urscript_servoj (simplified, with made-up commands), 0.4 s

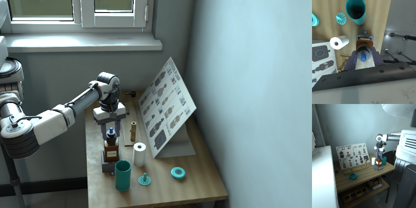R joints 74 99 -81 127 96 -96 -59, 622 -88 165, 6 -13 -99, -92 -39 0, 42. Torso joints 603. Base. Camera 630 -1057 1034, 13 80 -59, 99 -10 8
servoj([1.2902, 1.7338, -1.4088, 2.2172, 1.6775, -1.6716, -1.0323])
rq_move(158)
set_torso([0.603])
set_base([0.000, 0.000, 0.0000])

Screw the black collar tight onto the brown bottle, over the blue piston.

servoj([1.2418, 1.8041, -1.4774, 2.1223, 1.8037, -1.6704, -0.1465])
rq_move(172)
set_torso([0.602])
